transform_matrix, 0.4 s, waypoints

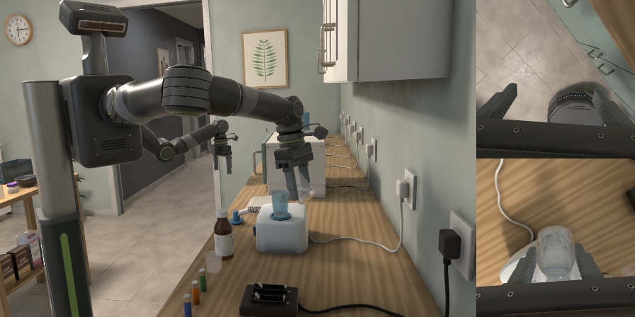R 383 -584 163, 5 -15 -99, -95 -31 0, 53. L 641 234 49, 0 0 -100, 0 -100 0, 110. Camera -233 -1252 432, 54 82 -19, 83 -55 -5
right matrix: 0.309 -0.950 0.048 0.383 -0.938 -0.312 -0.148 -0.584 0.155 0.000 -0.988 0.163; gripper: 0.053
left matrix: 1.000 -0.001 -0.002 0.641 -0.001 -1.000 0.003 0.234 -0.002 -0.003 -1.000 0.049; gripper: 0.110

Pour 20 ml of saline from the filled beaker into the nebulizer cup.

right matrix: 0.295 -0.950 0.103 0.383 -0.897 -0.312 -0.314 -0.581 0.330 0.001 -0.944 0.164; gripper: 0.049
left matrix: 1.000 -0.001 -0.001 0.641 -0.001 -1.000 0.001 0.234 -0.001 -0.001 -1.000 0.049
